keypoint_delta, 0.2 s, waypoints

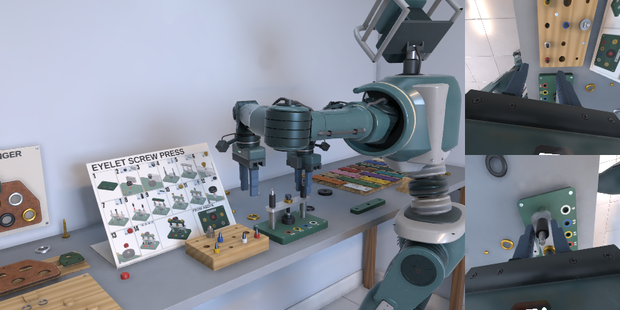R 221 420 1326, 0 100 0, 62 0 -79, 29. L 36 345 1099, 1 100 1, -40 -1 92, 47. Base. Camera 540, -1 22 98, 100 3 0

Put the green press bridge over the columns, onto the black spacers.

R500491500500499500500499500 L507501506500500499501500500 B500500500
